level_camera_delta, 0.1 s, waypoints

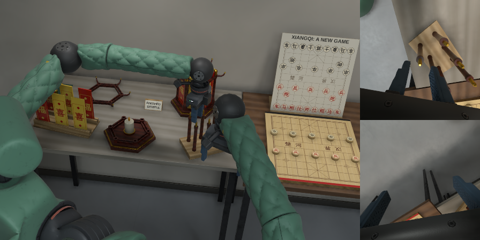R 169 957 982, 0 100 0, -86 0 51, 110. L 111 1061 1342, -1 100 0, 51 1 86, 34. Base. Camera 1256, 3 63 78, 100 -4 0

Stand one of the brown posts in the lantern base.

R500500500500500500500 L500504501500500500500 B500500500
